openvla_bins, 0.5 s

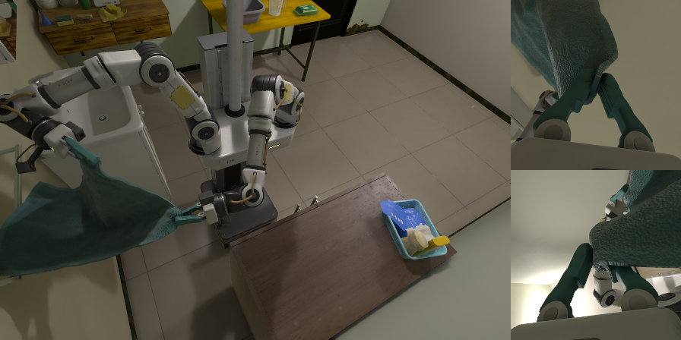R -365 -21 559, 84 54 6, -34 42 84, 2. L -194 125 644, -94 29 -18, 29 39 -87, 2. Camera 1741, 7 -56 -83

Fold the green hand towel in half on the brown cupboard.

180 147 106 116 125 99 0 211 107 92 124 141 110 0
